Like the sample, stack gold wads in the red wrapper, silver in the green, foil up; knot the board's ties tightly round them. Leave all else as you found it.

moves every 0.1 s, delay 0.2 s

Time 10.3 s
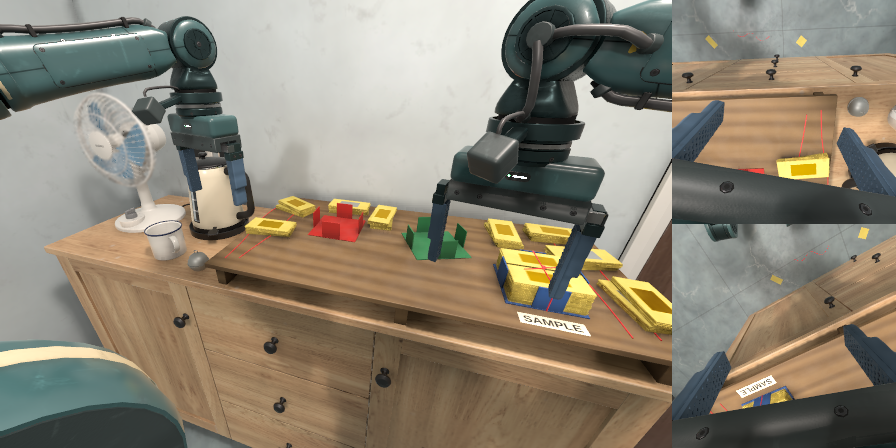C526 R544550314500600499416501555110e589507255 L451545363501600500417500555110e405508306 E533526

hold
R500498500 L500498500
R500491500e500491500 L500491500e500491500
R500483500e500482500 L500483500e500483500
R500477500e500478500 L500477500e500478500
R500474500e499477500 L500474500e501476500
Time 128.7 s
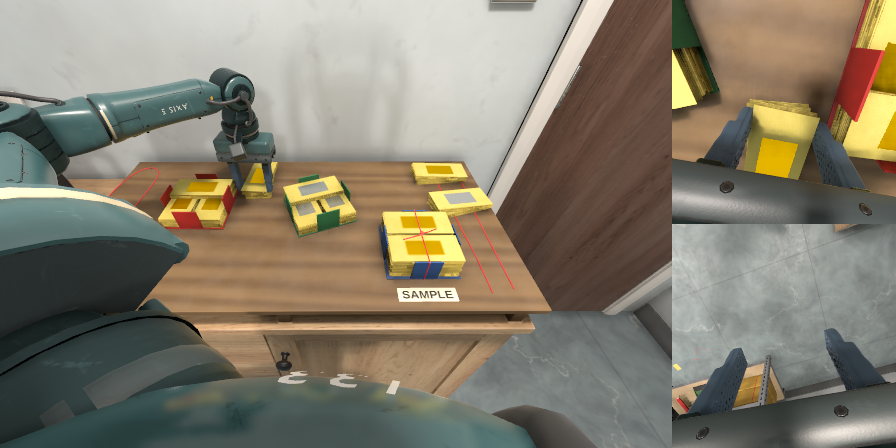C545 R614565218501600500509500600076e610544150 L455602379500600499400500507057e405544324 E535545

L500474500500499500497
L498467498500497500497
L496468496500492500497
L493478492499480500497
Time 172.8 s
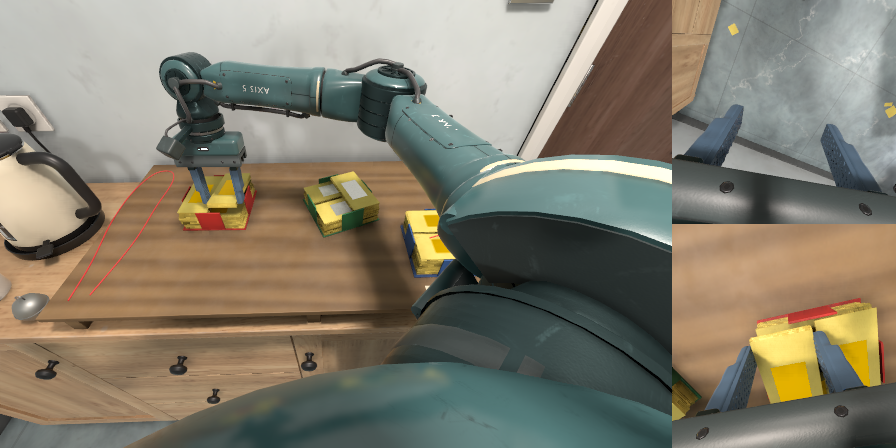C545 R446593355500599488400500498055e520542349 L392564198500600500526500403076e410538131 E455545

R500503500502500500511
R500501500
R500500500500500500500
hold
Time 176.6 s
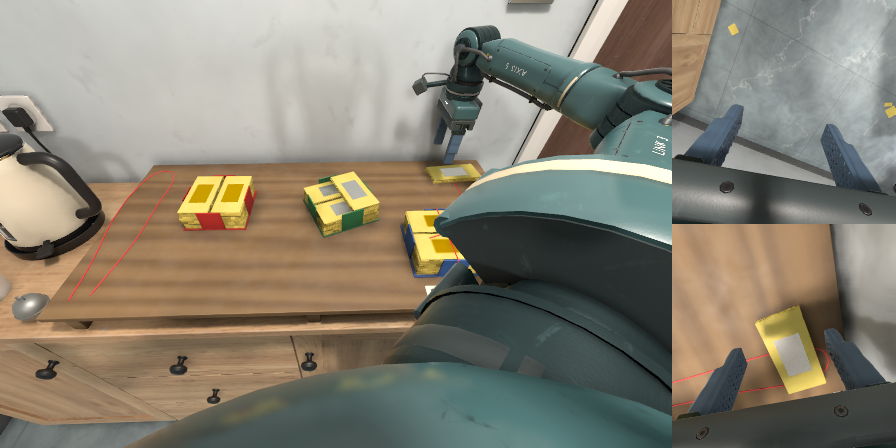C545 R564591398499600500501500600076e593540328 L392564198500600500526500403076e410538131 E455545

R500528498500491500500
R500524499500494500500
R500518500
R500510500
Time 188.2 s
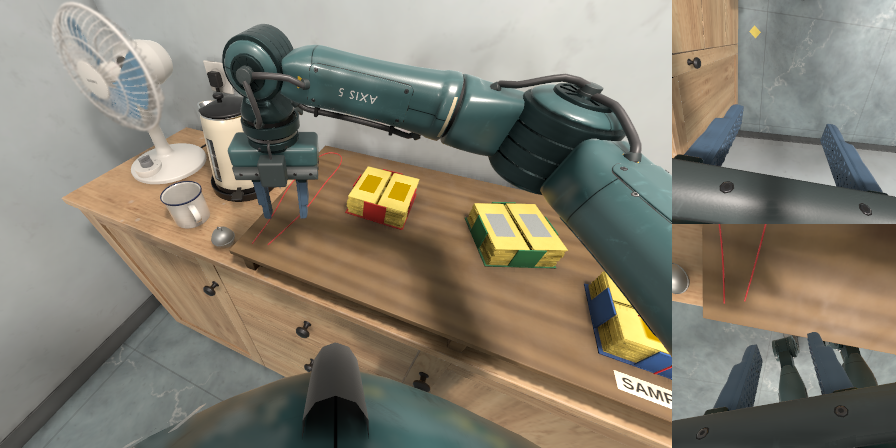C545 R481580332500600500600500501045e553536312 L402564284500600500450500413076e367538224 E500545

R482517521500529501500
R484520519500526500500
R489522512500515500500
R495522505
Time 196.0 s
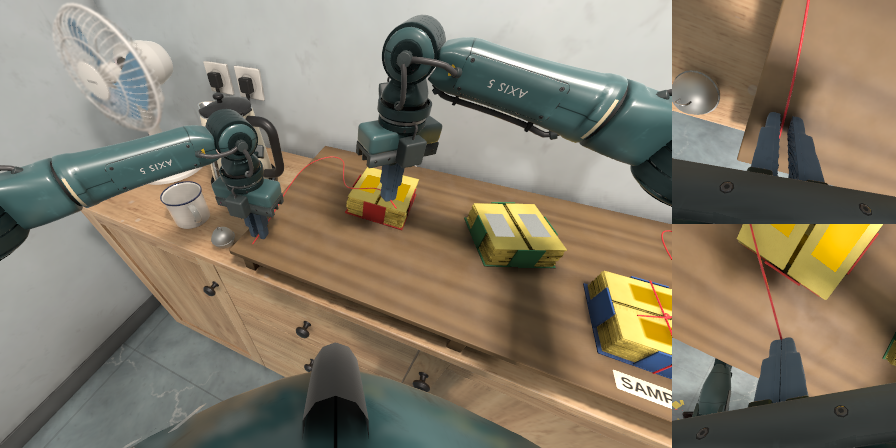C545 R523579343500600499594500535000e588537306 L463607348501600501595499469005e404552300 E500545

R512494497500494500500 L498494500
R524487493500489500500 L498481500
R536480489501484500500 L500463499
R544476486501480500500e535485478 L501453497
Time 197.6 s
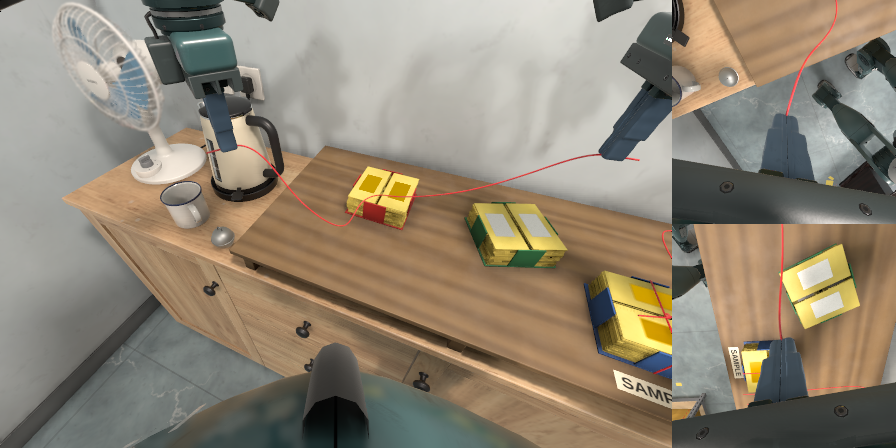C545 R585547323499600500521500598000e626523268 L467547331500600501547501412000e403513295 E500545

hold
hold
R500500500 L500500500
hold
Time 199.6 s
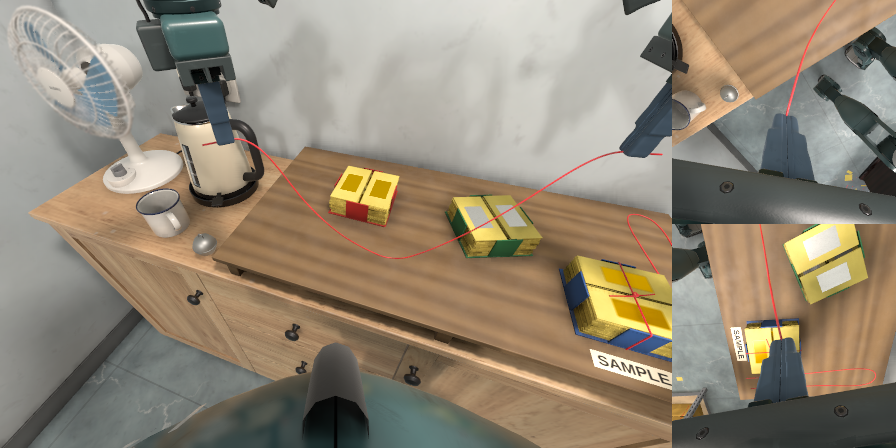C545 R588546322500600500517500599000e626523269 L467545330500600501542500409000e403510292 E500545

B501510428
B501510425
B500510423
B500511423
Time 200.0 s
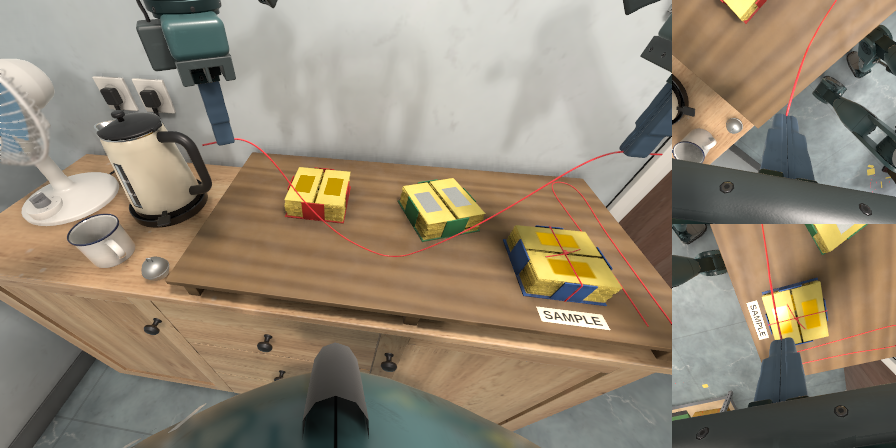C545 R588546322500600500517500599000e626523270 L467545330500600501542500409000e402510291 E500545

B501511425
B501510428
B501508434
B500507442
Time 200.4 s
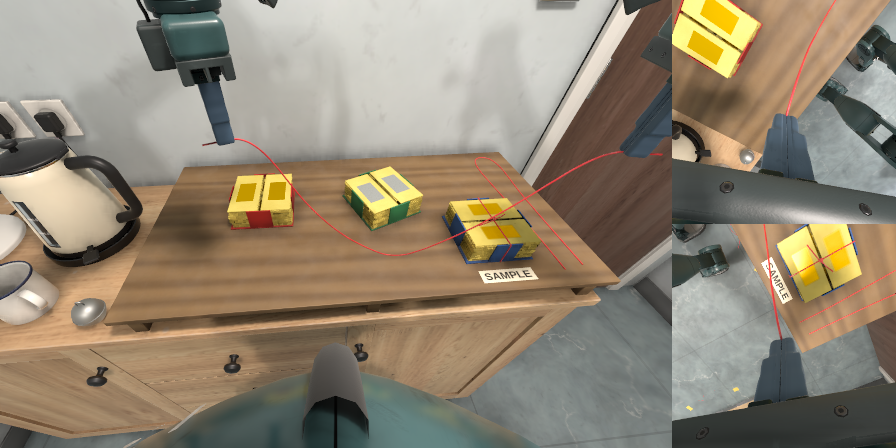C545 R588546322500600501517499599000e626523270 L467545330500600501542500409000e402510291 E500545

B500507450
B500506460
B500504471
B500502482
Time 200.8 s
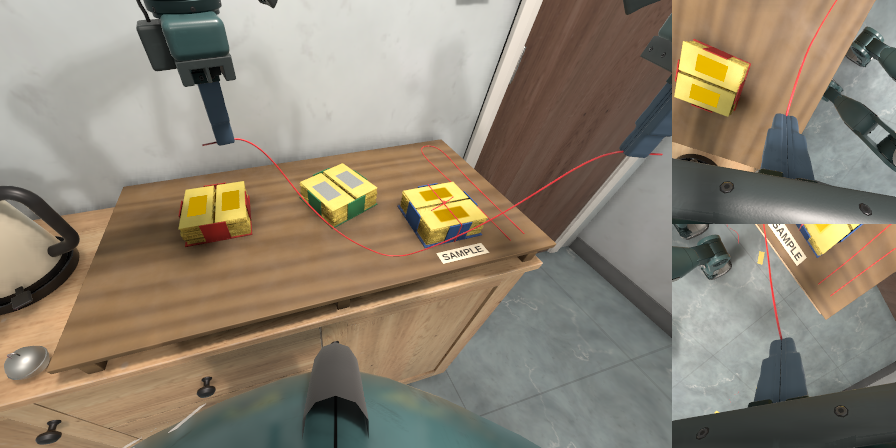C545 R588546322500600501517500599000e626523268 L467545330500600501542500409000e403510292 E500545

hold
hold
B500500500
hold
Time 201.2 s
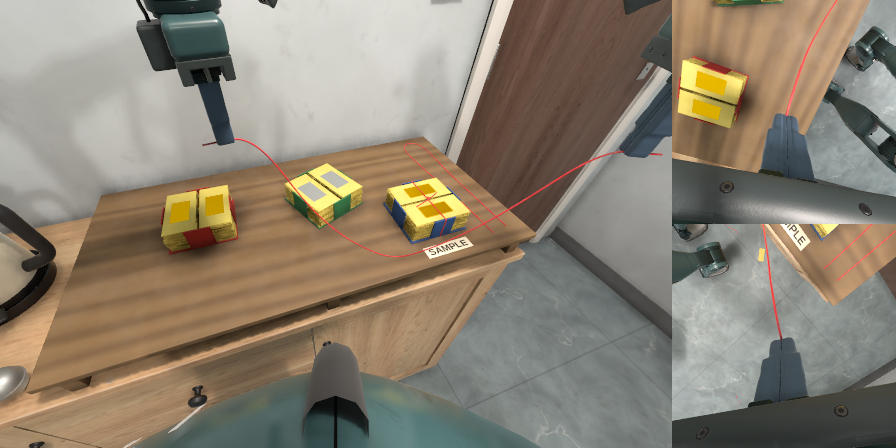C545 R588546322500600501517500599000e627523266 L467545330500600501542501409000e404510294 E500545

hold
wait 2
E508500
E525500
E540500
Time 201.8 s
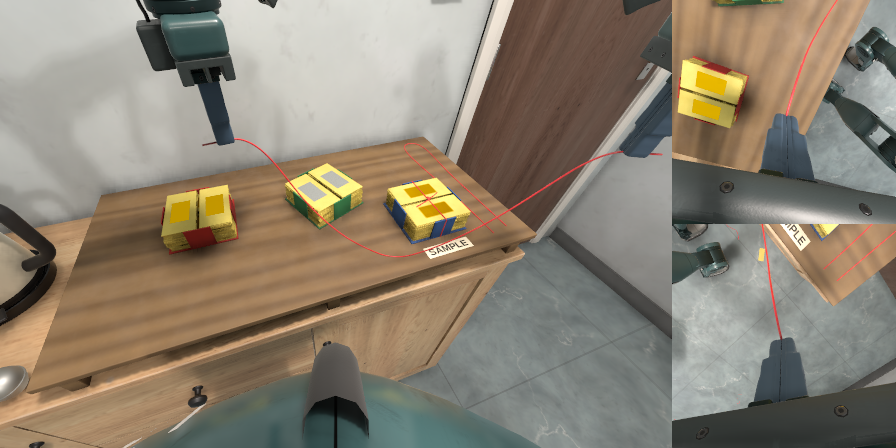C545 R588546322500600500517500599000e627523266 L467545330500600501542500409000e404510294 E500545

E540500
hold
hold
hold
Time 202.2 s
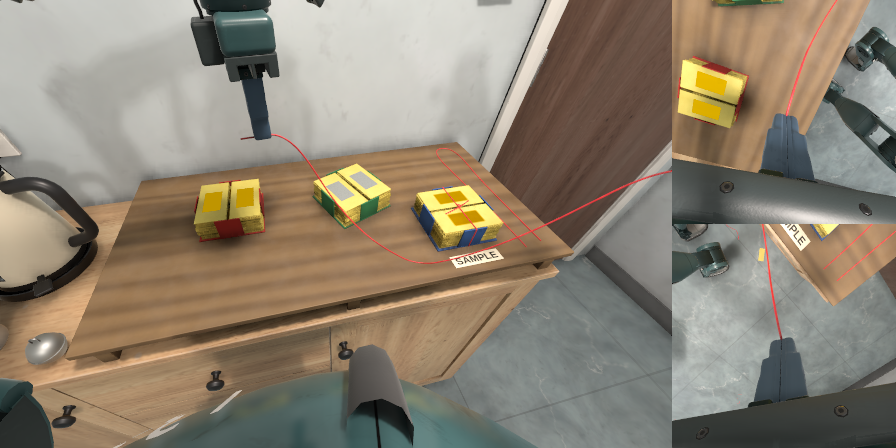C545 R599546310500600500530500596000e630523249 L480545333500600501530500405000e413510306 E507545

hold
hold
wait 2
R497507511500497500500 L490506498
R494515523500493500500 L478513496500501500500
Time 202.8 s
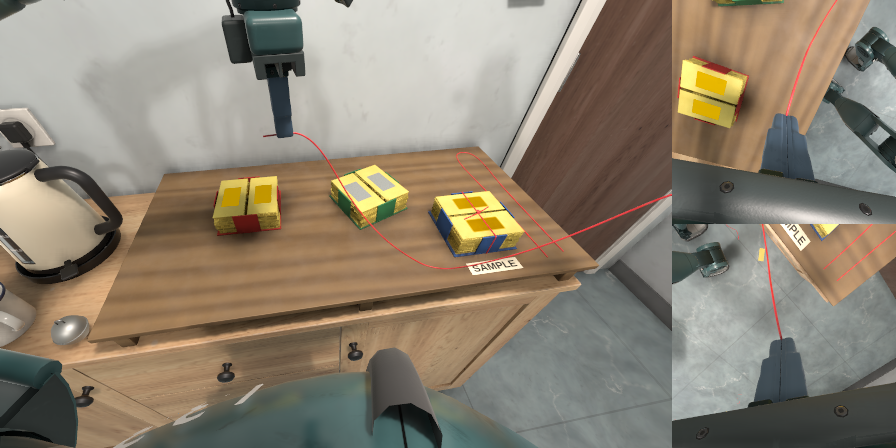C545 R602546306500600500534500594000e631523244 L485545334500600501526500403000e416510310 E510545

R491521533500489500500 L466520495500502500500
R490526540500487500500 L460523493500502500500
R490528543500486499500 L458525492499502500500
R489529544500485499500 L456525493499502500500
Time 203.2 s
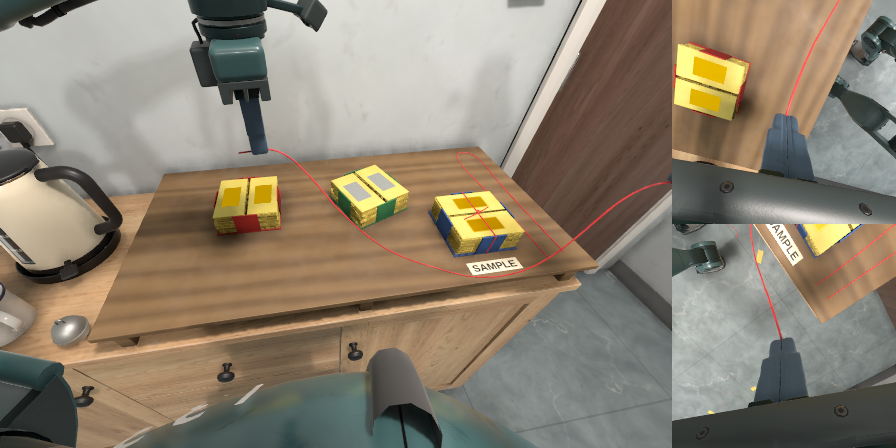C545 R600552315499600500524500597000e629523250 L476550332500600501525501403000e408514307 E510545

R489528543501485500500 L456526493499502500500
R489528543501486500500 L457526492500502501500
R491528542501486500500e478506533 L457525492500502501500
R494527538500487500500e478506529 L457525492499502500500
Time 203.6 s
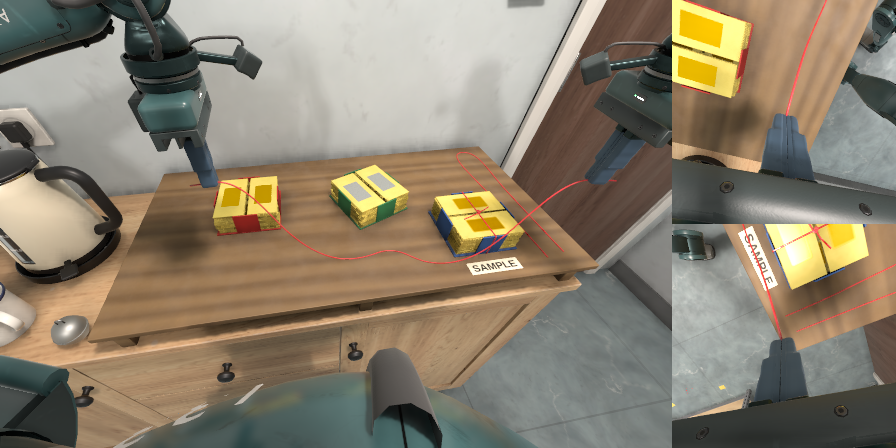C545 R595565336500600500500500600000e623525265 L455563329501600500522500402000e391524297 E510545

R504523526501492500500 L456525492499502500500
R512518513501497499500 L457525492500502500500
R511510505 L458525492500502501500
L458525492500502501500
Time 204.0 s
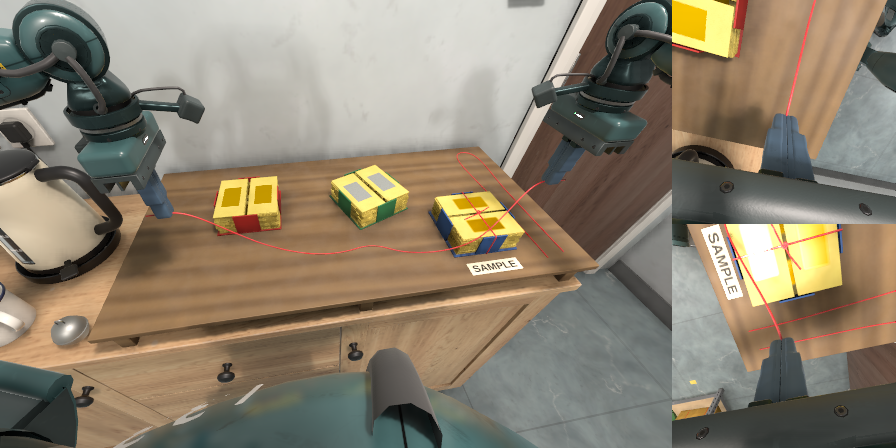C545 R595577349500600500485500599000e614529277 L436574326501600500519500402000e379533282 E510545

L464521494500502500500
R500501500 L474516495500502500500
R500508500 L487518498
R498516500 L496523499
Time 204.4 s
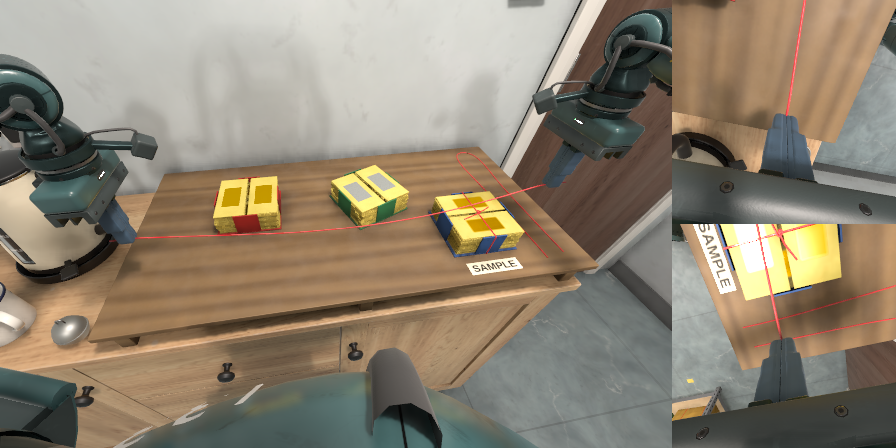C545 R596578350500600500485500599000e614530277 L419584323500600500516500401000e371539267 E510545

R498521500 L499532500
R498522499 L499537500
R498521499 L500533500
R498519500 L500525500
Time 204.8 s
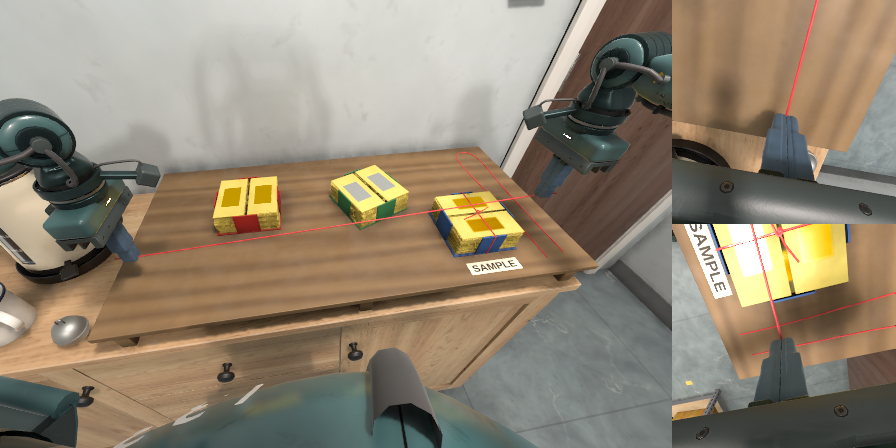C545 R595586350500600500485500599000e614532277 L417596322500600500515500401000e370540264 E510545

R499511500 L500518500
L500513499500500500524
R500500500 L500507500
hold
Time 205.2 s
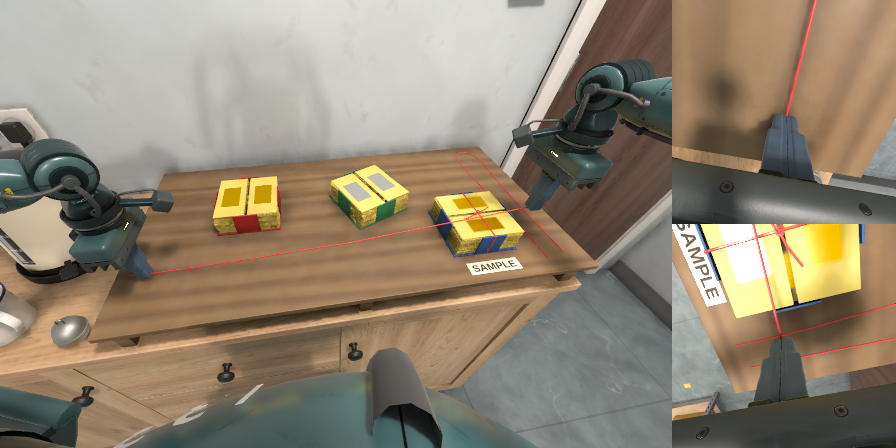C545 R595592350500600500485500599000e615536277 L417605322500600500515500401000e370541264 E510545

hold
hold
hold
hold
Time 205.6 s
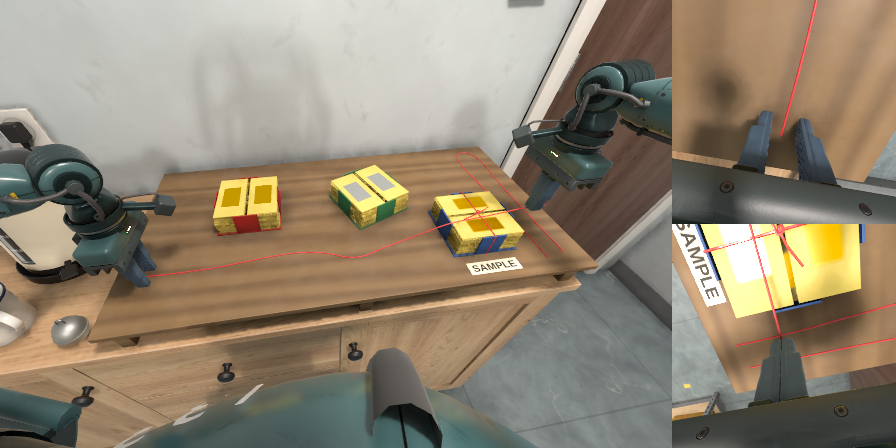C545 R595592350500600500485500599000e615536277 L417607322500600500515500401024e370541264 E510545

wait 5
L500486500
L502472500500500500538
L508463502500502500500
L517462505500505500500
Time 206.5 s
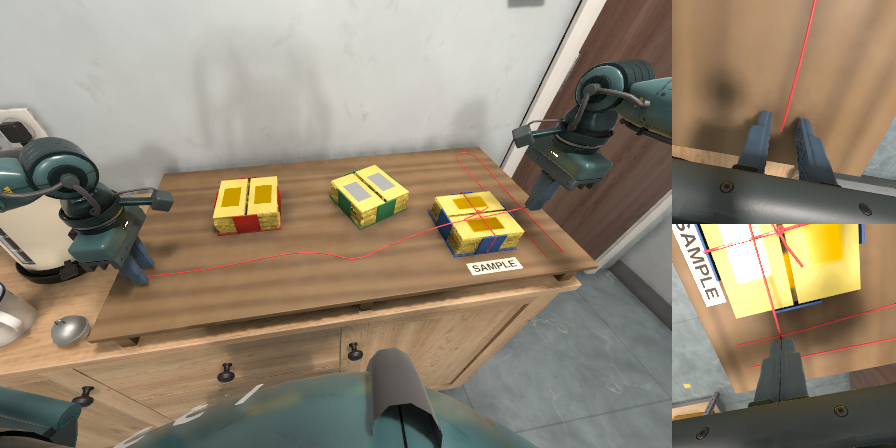C545 R595592350500600500485500599000e615536277 L417603322500600500515500401024e370541264 E510545

Re499500500 L532472510500510500500e510490531
L546485513500513500500e517487542
L551492515500515500500
L552493515499516500500
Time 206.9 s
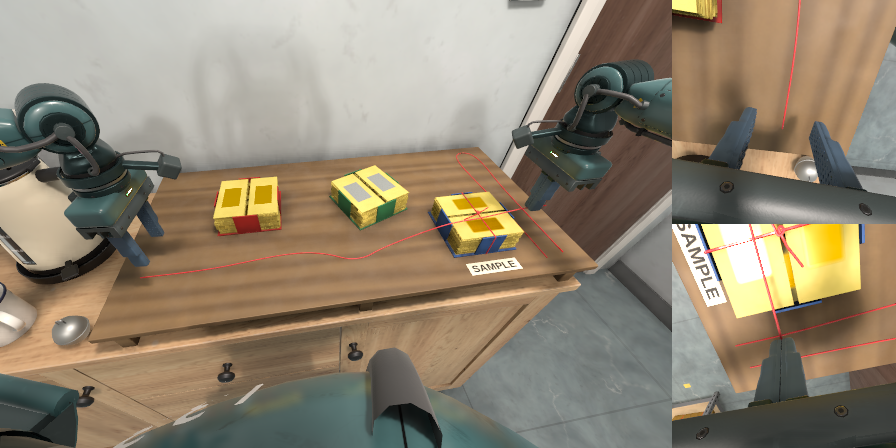C545 R595592350500600500485500599000e615536277 L425590325500600500507500400052e372539271 E510545

L552494514499516500500
L553495515500515500500
L552496515501515499500e538490539
L552497515501516499500
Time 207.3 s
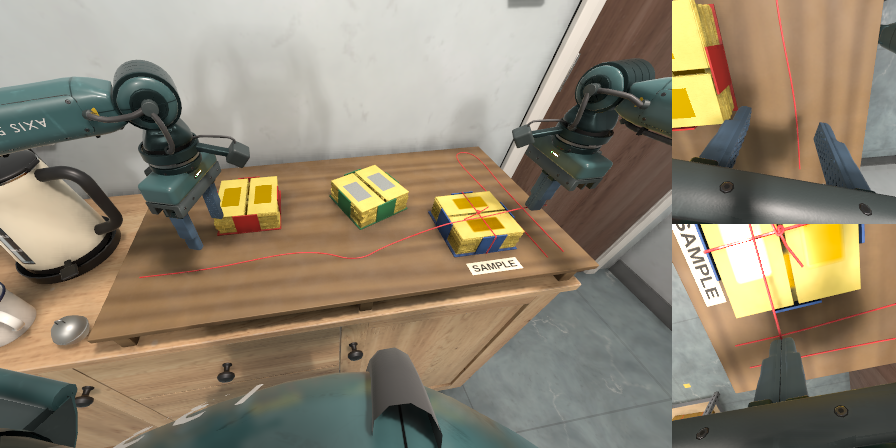C545 R595592350500600500485500599000e615536277 L450586331499600499480499402062e384534292 E510545

R500500500500500501500 L552498515500516500500
L553499514500515500500
L553500514500515499500
L552501515501516499500
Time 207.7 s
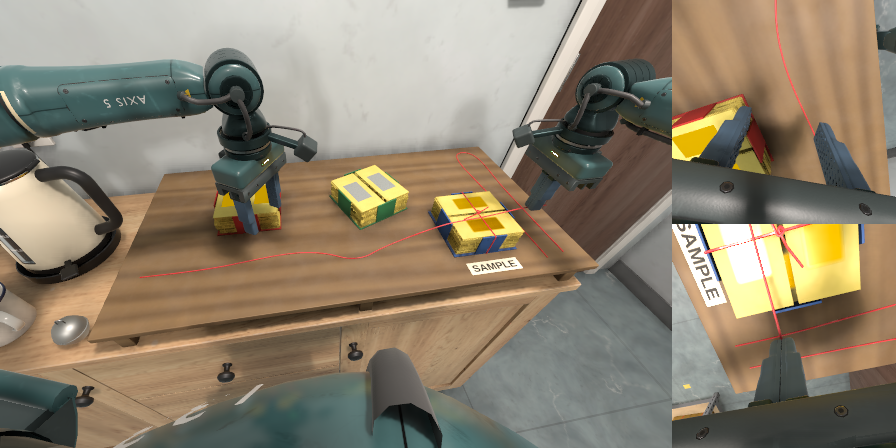C545 R595592350500600500485500599000e615536277 L473585338499600499458499409062e402530308 E510545

L552503515501516500500
L552504515500515500500e552500515
L552504515500515499500e552501511
L552505515501516499500e553503507
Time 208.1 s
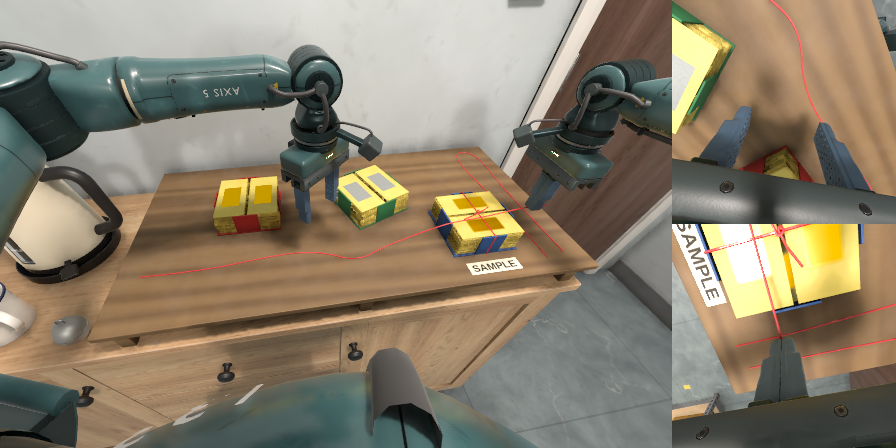C545 R595592350500600500485500599000e615536277 L497586344499600500438499422062e423531318 E510545

L552506515501516500500
L550507515501515500500
L542506513501513499500
L531504510501509499500
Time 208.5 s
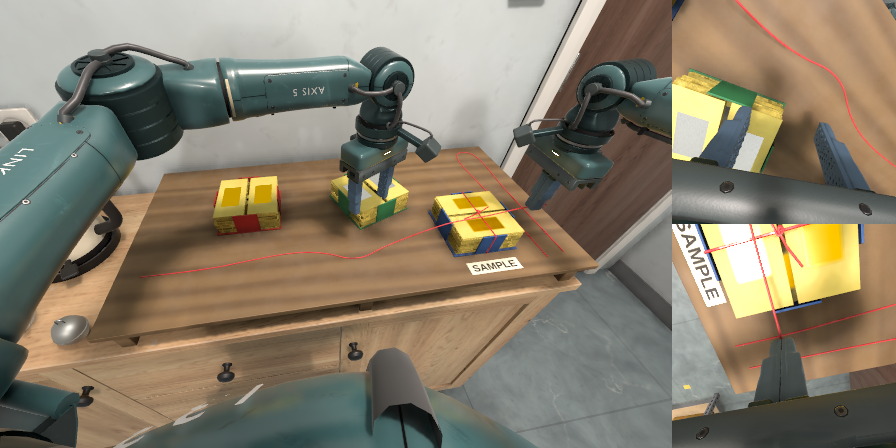C545 R595592350500600500485500599000e615536277 L520588350499600499421499439062e448532321 E510545

L517502506500505500500
hold
L500500501
hold
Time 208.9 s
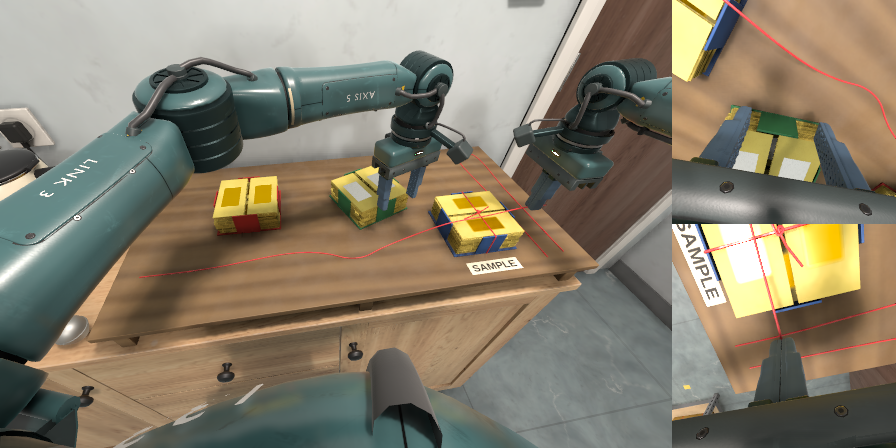C545 R595592350500600500485500599000e615536277 L531590353499600499414499448062e465534319 E510545

hold
L498511503501500499500
L497522505
L496528505
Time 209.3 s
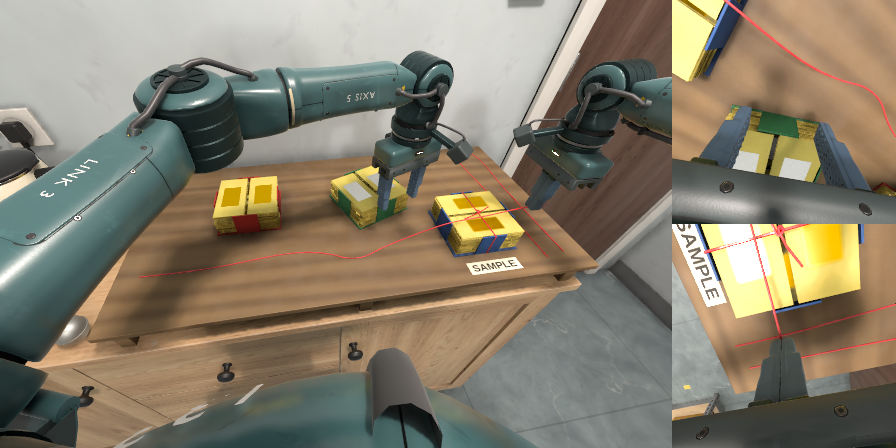C545 R595592350500600500485500599000e615536277 L531590354500600500414500448062e465534319 E510545

L497528504
L498523504
L498517504
L498509504
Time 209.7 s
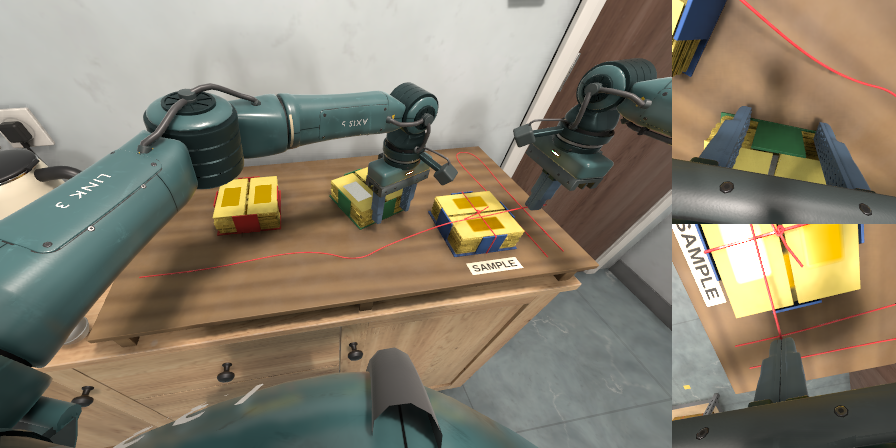C545 R595592350500600500485500599000e615536277 L530602356500600500414500448062e464540320 E510545

L497503505
hold
L498500502
hold
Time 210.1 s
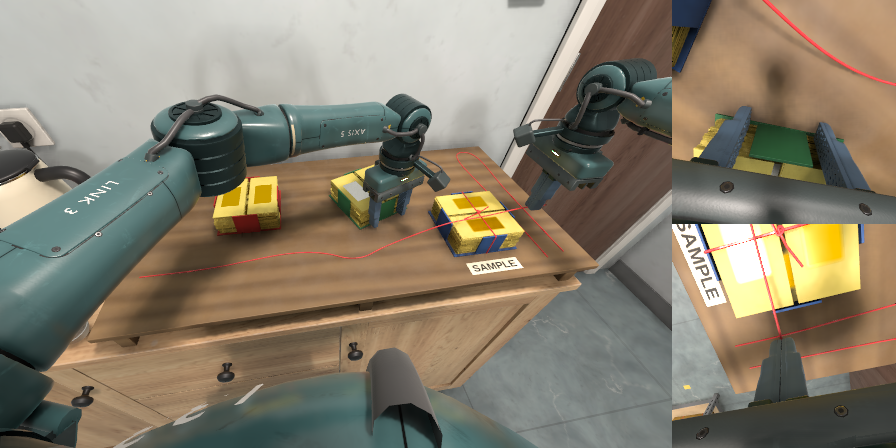C545 R595592350500600500485500599000e615536277 L529605358501600500414501448062e464542320 E510545

L500500501501500500496
hold
L500500500500500500496
L499500500500500500496
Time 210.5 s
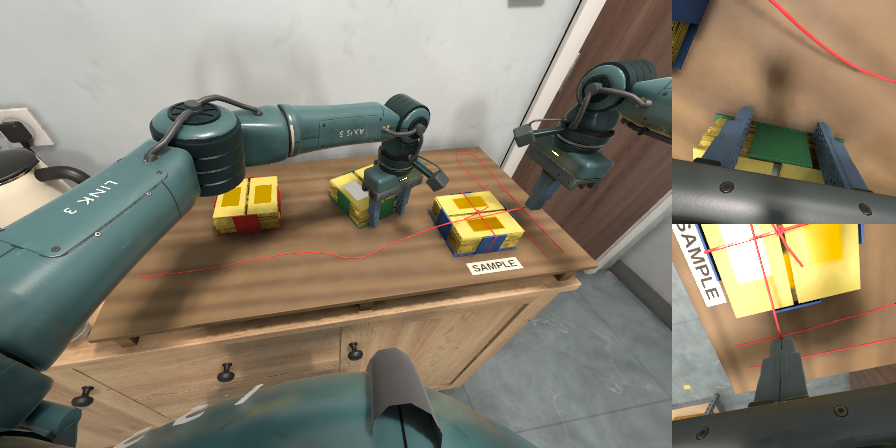C545 R595592350500600500485500599000e615536277 L529606358501600501414501448059e464542320 E510545

L499500500500500500496
L500500500500500500496
L500500500500500500496
L500500500500500500496
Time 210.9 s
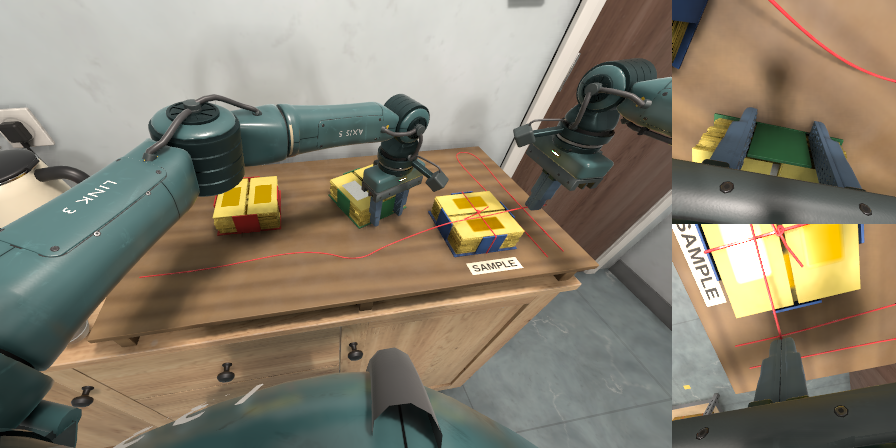C545 R595592350500600500485500599000e615536277 L528606358501600501414501448051e464542320 E510545

L500500500500500500496
hold
L500495498500500500496
L499488495500501500500
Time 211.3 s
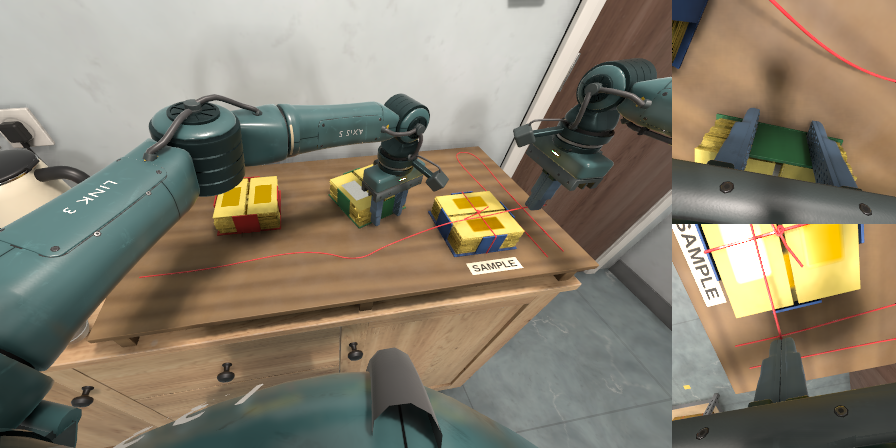C545 R595592350500600500485500599000e615536277 L528606358501600501414501448047e464542320 E510545

L494485487500503500500
L487491475500507500506
L481497466500510500500
L478499462500511500500
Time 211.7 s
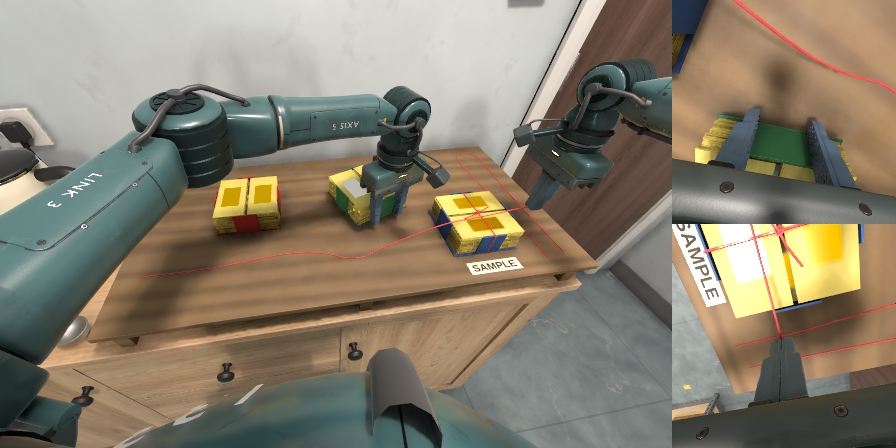C545 R595592350499600500485500599000e615536277 L527601354501600501413501451046e460540320 E510545

L477500461500511501500
L477501461500511501500
L478500461500511501500
L478500461500511500500
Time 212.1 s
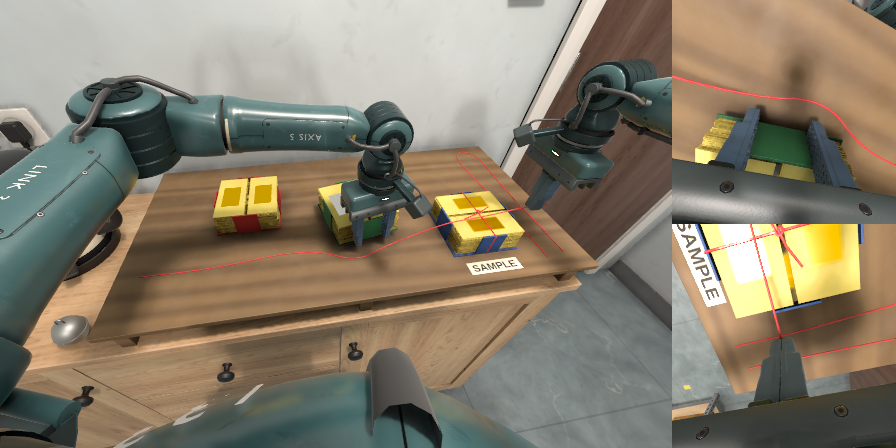C545 R595592350499600500485500599000e615536277 L517601337501600501406501466046e445538322 E510545

L479500464500510500500
L483500470500508501500e485494497
Re500498500 L489500480500506501500
L495499492
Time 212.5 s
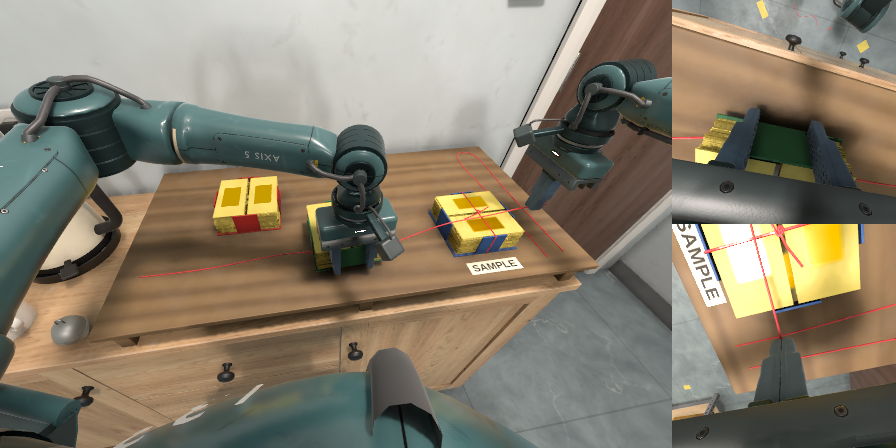C545 R595591350500600500485500599000e615536277 L508601321501600501402501481046e434537321 E510545

L499499499
hold
hold
R501499499 L501499500
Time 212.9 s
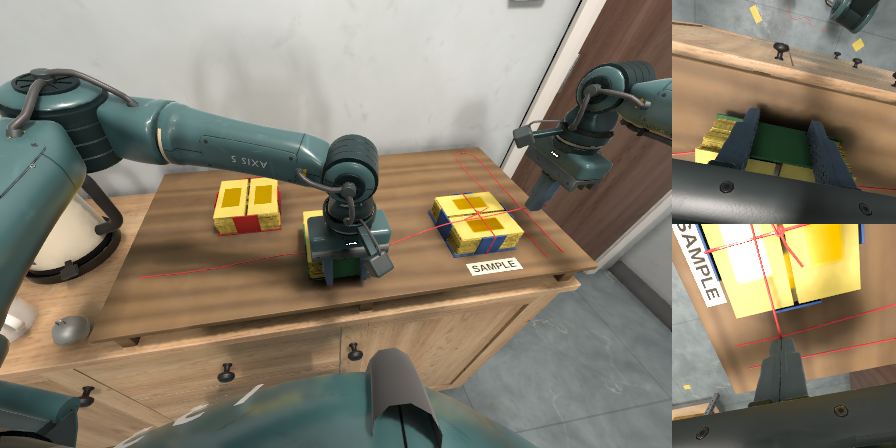C545 R595592350500600500485500599000e615536277 L506602318501600501401501485046e431536320 E510545

R503500498 L502499500 B500500502
R505500497500501500500 L504499500501501500500 B500500505
R506500495500502500500 L505499499500502500500 B500500508
R508500493500502500500 L506499499500502500500 B500500510
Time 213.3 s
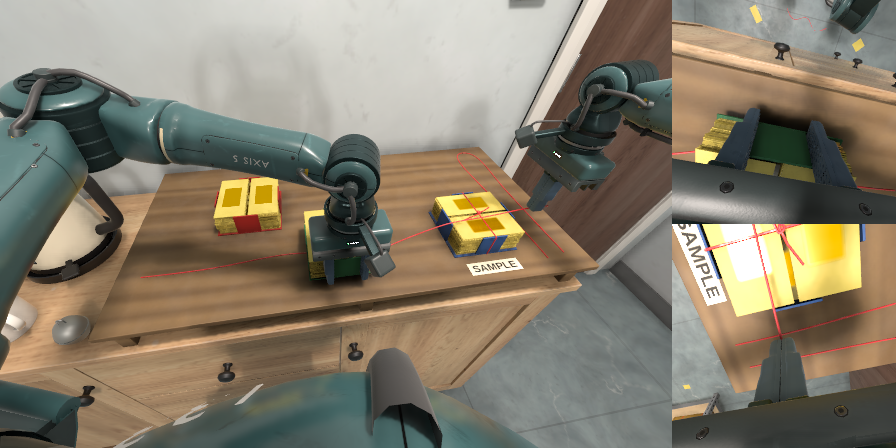C545 R596592349500600500485500599000e615536277 L506602318501600501401501485046e432535321 E510545

R510500491500502500500 L507500499501502500500 B500500512
R512500490500503500500 L509500500501503500500 B500500514
R514500489500503500500 L511499499500503500500 B500500516
R515500487500504500500 L512499498500503500500 B501500517
